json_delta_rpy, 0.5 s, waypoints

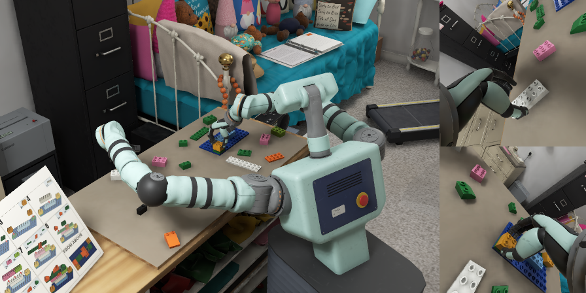R 538 108 52, 0 0 -100, 93 36 0, 27, tips 13 20 104, 20 60 105, 6 60 105. L 586 458 59, 0 -1 -100, -87 49 0, 50, tips 13 -8 104, 20 -71 105, 6 -71 105. Base. Camera -896 1015 1092, 72 -46 -53, -54 -84 -1

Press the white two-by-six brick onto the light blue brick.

{"right": {"position": {"x": 1.5, "y": -0.5, "z": -3.6}, "grip": 0.15, "thumb": {"thumb_x": 1.0, "thumb_y": 11.2, "thumb_z": -2.8}, "index": {"index_x": 0.0, "index_y": -5.3, "index_z": -0.1}, "middle": {"middle_x": -0.2, "middle_y": -5.5, "middle_z": -1.7}}, "left": {"position": {"x": 0.1, "y": 0.0, "z": -0.1}, "thumb": {"thumb_x": -0.1, "thumb_y": -0.3, "thumb_z": 0.0}, "index": {"index_x": 0.0, "index_y": -0.3, "index_z": 0.0}}, "base": {"forward": 0.1, "left": 0.1, "turn_left": 0.0}}
